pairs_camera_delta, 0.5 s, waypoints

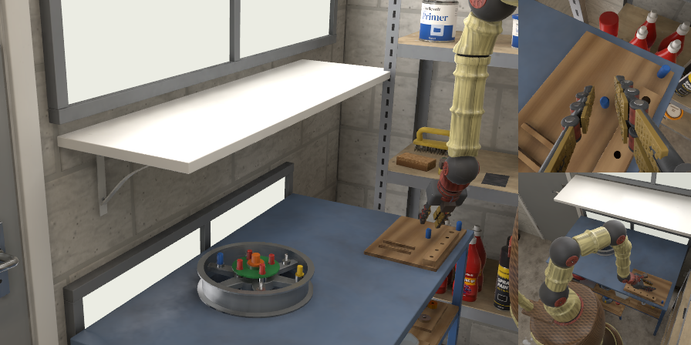R 480 128 1969, -6 50 86, 100 0 6, 28. Base. Camera 819, 2 -95 -32

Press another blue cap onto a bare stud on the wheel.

position x=-2 y=+25 z=+9 rotation rx=+0.2 ry=+0.1 rz=-0.1 | base forward=+0 left=+0 turn_left=+0.0
